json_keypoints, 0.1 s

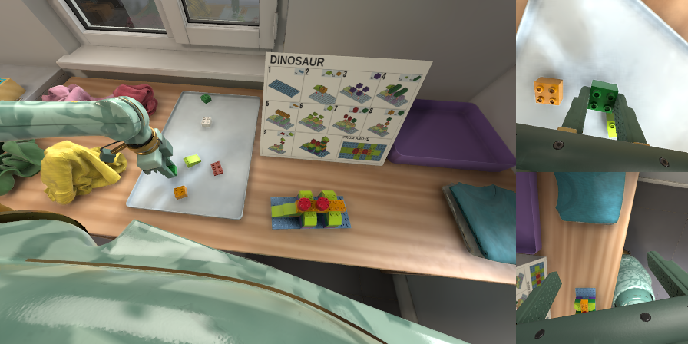R 417 -488 356, 0 0 -100, -85 -53 0, 110. L 343 363 46, 0 -1 -100, 84 54 0, 31. Base. Camera 175 21 507, 46 15 -87, 31 -95 0
{"right": {"points": [416.5, -487.2, 476.2, 471.6, -453.0, 356.1, 361.7, -522.3, 356.2]}, "left": {"points": [342.1, 364.2, 165.9, 363.9, 376.9, 45.8, 321.4, 349.5, 45.9]}, "base": [0.0, 0.0, 0.000]}

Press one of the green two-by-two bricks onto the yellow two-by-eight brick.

{"right": {"points": [416.7, -487.4, 476.1, 471.8, -453.1, 356.0, 361.8, -522.5, 356.1]}, "left": {"points": [354.0, 339.3, 196.9, 362.9, 343.6, 76.9, 346.0, 332.8, 76.9]}, "base": [0.2, -0.1, 0.000]}
